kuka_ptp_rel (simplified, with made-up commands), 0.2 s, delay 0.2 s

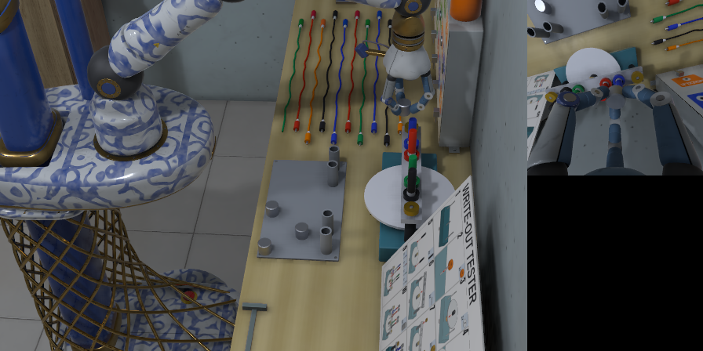R joints 3 44 8 64 -6 73 -39, 636 13 232, -1 0 -100, 73 68 -1, 23, tips 0 -18 146, 17 10 146, -17 9 146. Torso joints 574. Base. Camera 544 -1331 1302, -11 72 -68, 99 8 -7

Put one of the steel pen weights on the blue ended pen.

PTP_REL {A1 -0.06, A2 0.91, A3 -0.04, A4 -0.32, A5 -0.06, A6 -0.61, A7 0.02}
GRIP(7.5)
